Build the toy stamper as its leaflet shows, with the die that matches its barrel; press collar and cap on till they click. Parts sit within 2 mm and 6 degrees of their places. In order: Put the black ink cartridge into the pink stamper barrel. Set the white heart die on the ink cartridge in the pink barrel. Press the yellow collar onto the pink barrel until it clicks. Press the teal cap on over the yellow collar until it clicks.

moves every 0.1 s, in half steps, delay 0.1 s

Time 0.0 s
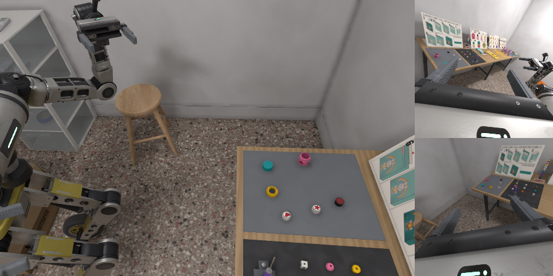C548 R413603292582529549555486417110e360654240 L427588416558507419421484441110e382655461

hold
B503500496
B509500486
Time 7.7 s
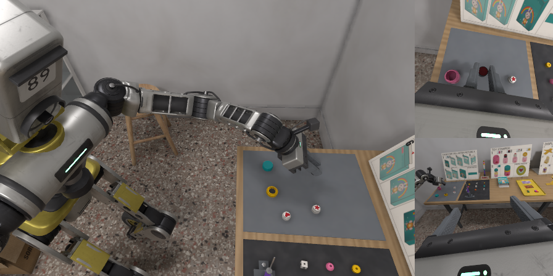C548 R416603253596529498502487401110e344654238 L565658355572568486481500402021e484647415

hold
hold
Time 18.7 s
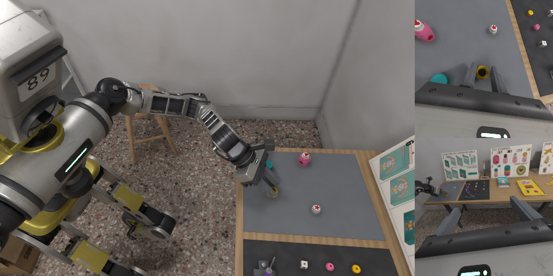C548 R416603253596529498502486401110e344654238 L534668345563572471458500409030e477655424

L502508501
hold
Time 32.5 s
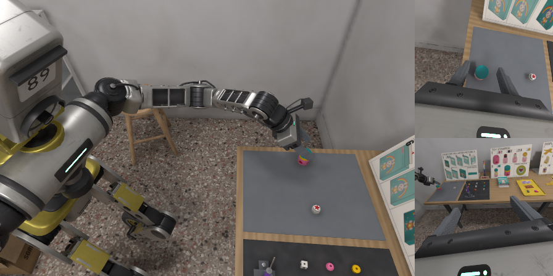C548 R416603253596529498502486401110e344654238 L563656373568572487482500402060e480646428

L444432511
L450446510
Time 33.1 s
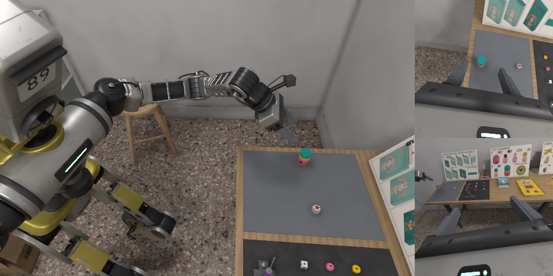C548 R416603253596529498502486401110e344654238 L549640375568572487482500402067e480640433

hold
hold
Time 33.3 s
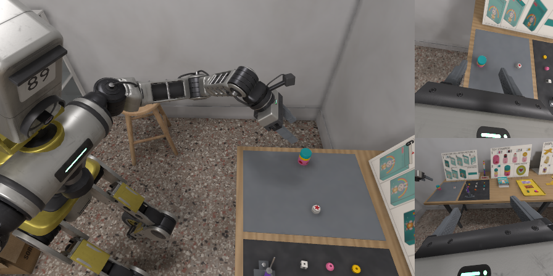C548 R416603253596529498502486401110e344654238 L549639376568572487482500402070e480640433

hold
hold
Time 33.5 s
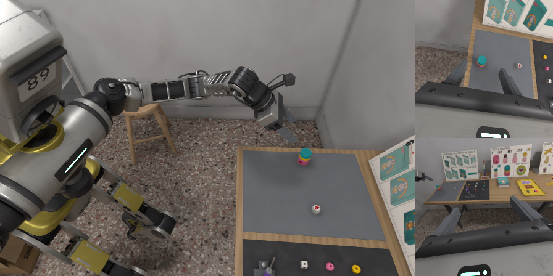C548 R416603253596529498502486401110e344654238 L549639376568572487482500402070e480640433

hold
hold
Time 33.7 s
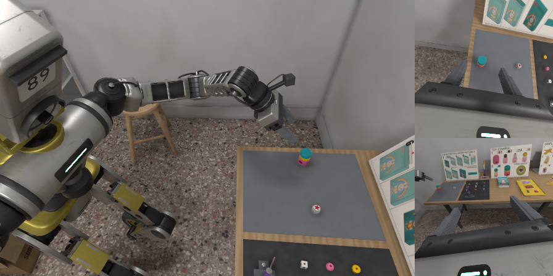C548 R416603253596529498502486401110e344654238 L549639376568572487482500402070e480640433

hold
hold
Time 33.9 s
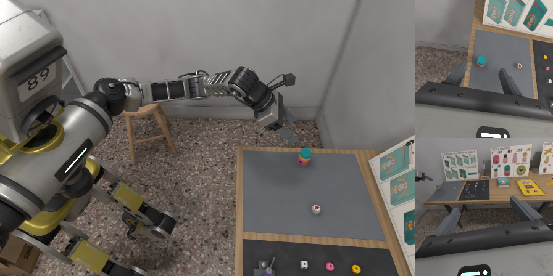C548 R416603253596529498502486401110e344654238 L549639376568572487482500402070e480640433

hold
hold
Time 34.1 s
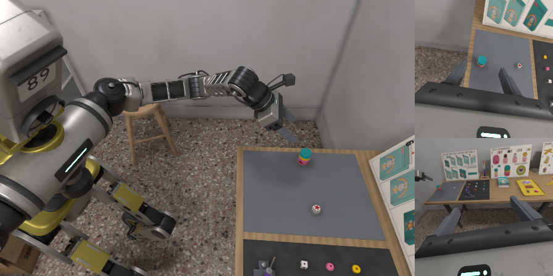C548 R416603253596529498502486401110e344654238 L549639376568572487482500402070e480640433

done
